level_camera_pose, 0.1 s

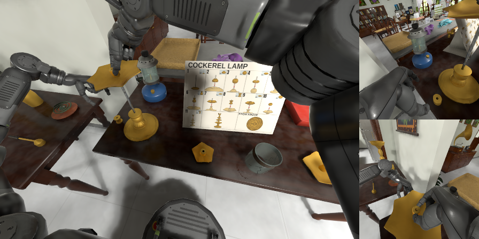R -210 185 357, -44 87 -23, -47 0 88, 8, tips 15 31 124, 15 63 125, 7 45 63, -10 43 56, -22 41 51. L -380 358 426, 35 91 -21, -52 0 -85, 43, tips 15 -7 124, 15 -87 125, 6 -43 74, -10 -41 66, -22 -39 60. Base. Camera 498, -3 78 62, 100 4 0
R447546339456587477453500588008t500500500i500500500m500500500r500500500l500500500 L405589356535591479448500415043t500500500i500500500m500500500r500500500l500500500 B500500500

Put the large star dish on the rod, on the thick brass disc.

R448557339456587476453500588000t505524491i504475490r500500499l501499500 L405589356535591478448500415043
